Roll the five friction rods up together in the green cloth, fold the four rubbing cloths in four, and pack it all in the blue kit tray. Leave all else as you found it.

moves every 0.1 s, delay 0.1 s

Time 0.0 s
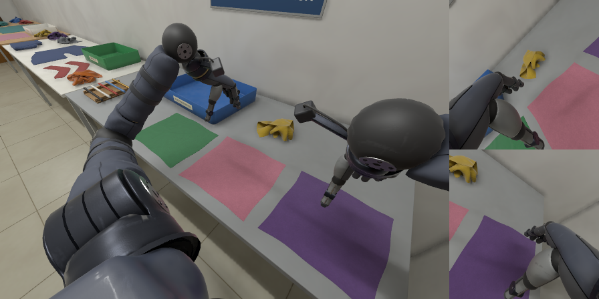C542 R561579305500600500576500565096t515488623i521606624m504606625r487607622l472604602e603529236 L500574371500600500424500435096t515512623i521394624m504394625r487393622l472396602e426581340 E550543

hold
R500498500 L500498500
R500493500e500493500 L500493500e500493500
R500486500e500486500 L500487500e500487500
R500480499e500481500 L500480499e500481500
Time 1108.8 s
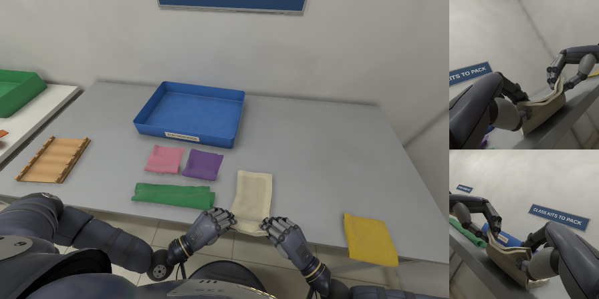C552 R532646287443556560473418551003t516539623i521557625m504559625r488553622l472554609e629592231 L506646291571556542460582459002t516460623i521443625m504444624r487448622l472446609e393602282 E510552

R503489513489502498500 L503489512490498504500i499509497
R503490513489502498500i499491497 L503490513490498504500l500501500
R502491513489502498500t501514495r500499500 L503491513490498505500
R502491512489502498500m500495498 L503491513490498505500t501487495m500503499
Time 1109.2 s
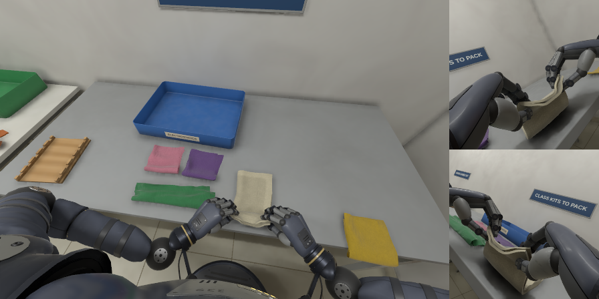C552 R533642293447568551472429565003t516539623i521556625m504558625r488552622l472554609e632587231 L507642297566567534456571445002t516461623i521444625m504444624r487448622l472446609e392598285 E510552

R503491513489502498500i499491497 L503491513490498505500
R503492513489502499500 L503492513490498505500
R503493513489502499500m500495498 L503493513490498505500e504488516
R503493513489502498500l500499500 L503493513490498505500
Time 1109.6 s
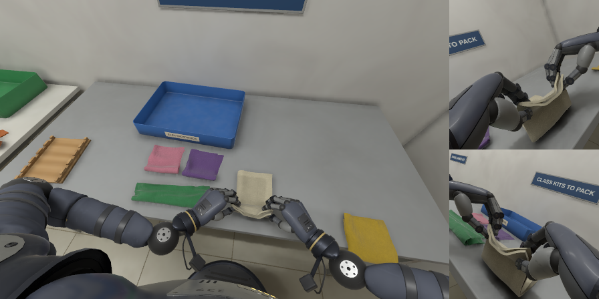C552 R534639298449576540473442576003t515538624i521556625m504558625r488551622l472554609e633583234 L509638302560576525453559434002t516461623i521444625m504444625r487448622l472447609e392594290 E510552

R503494513489502498500 L503494513490498505500t501486495
R503495513489503498500t502515494 L503495513490498505500
R503496513489503498500e501487520 L503496514490498506500
R503496513488502498500 L503497514490498506500i499509497m500504499r500501500
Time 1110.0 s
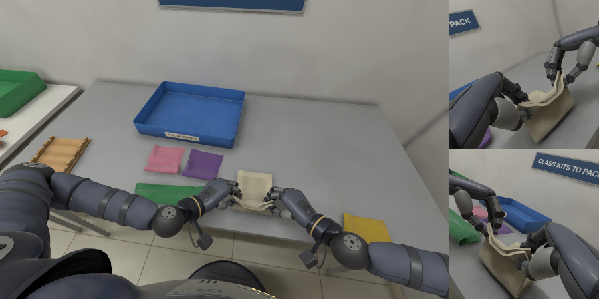C552 R535636303453583529474455586003t515538624i521555625m504558625r488551622l472553609e634579241 L510636307554583514451545425002t515461623i521444625m504444625r487448622l472447609e395589297 E510552

R504498514488502498500 L503498514490498505500
R503499513488502498500i500491497 L503499514489498505500
R503500513489502498500 L503500513489498505500t502485495i500510497m500504498l500501500
R503502513489502498500 L503502513490498505500
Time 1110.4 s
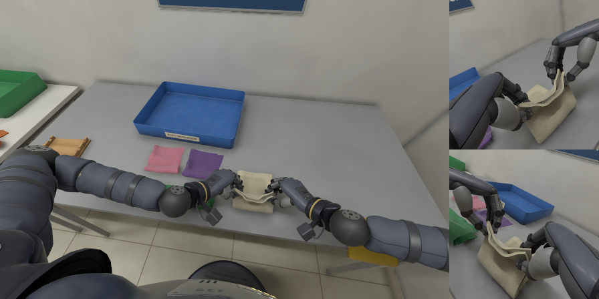C552 R536636308456589515475472593003t515538624i521555625m504558625r488551622l472553609e633573250 L511636313547588502451528418001t515461623i521444625m504445625r487449622l472447609e399583304 E510552

R504504513488502498500t502516494m500495498r500499500 L503503514490498505500r500501500
R503504514488502498500 L503504515490498506500t501484494m500504498l501501500
R503505514489502498500 L503505514490498506500e513483516
R503506514489502498500e492483524 L503506514490498505500e513483515
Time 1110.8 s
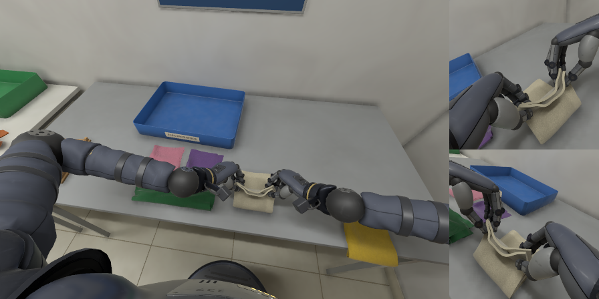C552 R537638314459591501477489597003t515537624i522555625m504557625r488551622l472553609e631567259 L513638318540591490452512413001t515461624i522445625m504445625r487450622l472448609e404577310 E510552

R503506514489502498500e491481525 L503506514490498505500
R503506515489502498500e488481526 L503507515490498505500
R503507515489502498500 L503508515490498505500
R504508515489502498500 L503508516490498506500
